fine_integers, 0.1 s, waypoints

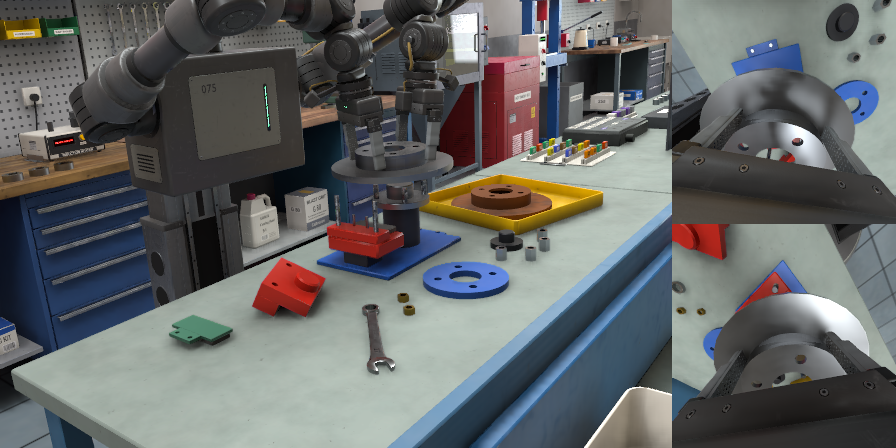R 409 101 208, 4 11 -99, -93 37 1, 110. L 447 202 210, -5 -12 -99, 94 -35 -1, 110. Base. Camera 1310 -805 459, -71 64 -29, 68 73 -7
40861,10148,20795,-17122,25241,1046,11000,44744,20194,21040,25230,17458,-1685,11000,0,0,0

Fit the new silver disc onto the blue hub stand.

41096,11136,21849,-16972,24739,1550,10956,44191,18910,21875,24998,17156,-2240,10959,-1,0,116
